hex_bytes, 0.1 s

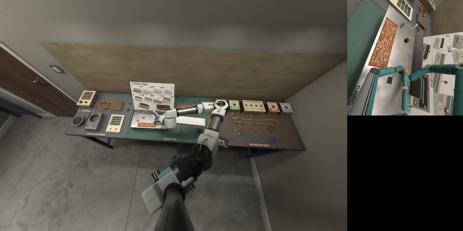R -173 985 491, -53 69 49, 34 -36 87, 14, tips 0 -11 200, 14 8 146, -11 7 200. Base. Head -35 62. Camera 1079, 0 89 46, 100 0 0

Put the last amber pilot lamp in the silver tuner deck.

800800800800800800FFF800800800800800800800800800800800800800800
